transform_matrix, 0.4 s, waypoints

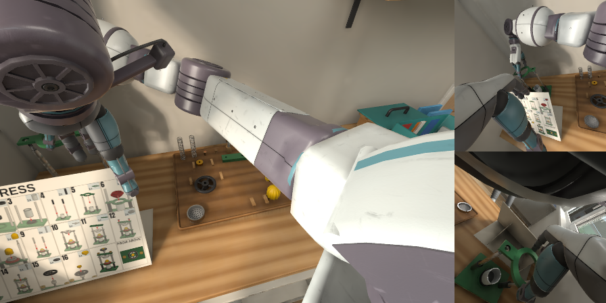R 841 -136 303, 16 22 -96, -83 56 0, 65, tips 21 0 153, 21 114 154, 8 55 79. L 499 -132 385, 0 0 -100, -100 1 0, 119, tips 22 14 152, 30 -130 154, 6 -130 154. Base. Head -52 42. Camera 181 -66 638, 46 -59 -66, -79 -62 0
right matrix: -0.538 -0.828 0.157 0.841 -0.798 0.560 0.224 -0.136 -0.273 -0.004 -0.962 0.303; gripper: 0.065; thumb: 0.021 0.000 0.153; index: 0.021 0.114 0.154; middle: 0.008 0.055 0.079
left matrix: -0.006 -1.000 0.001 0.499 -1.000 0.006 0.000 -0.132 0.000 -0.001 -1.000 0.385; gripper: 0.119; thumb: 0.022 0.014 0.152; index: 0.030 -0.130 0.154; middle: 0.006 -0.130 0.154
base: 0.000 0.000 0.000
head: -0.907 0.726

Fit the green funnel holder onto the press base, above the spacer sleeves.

right matrix: -0.538 -0.828 0.157 0.841 -0.797 0.561 0.224 -0.137 -0.274 -0.005 -0.962 0.274; gripper: 0.049; thumb: 0.022 0.015 0.154; index: 0.023 0.097 0.155
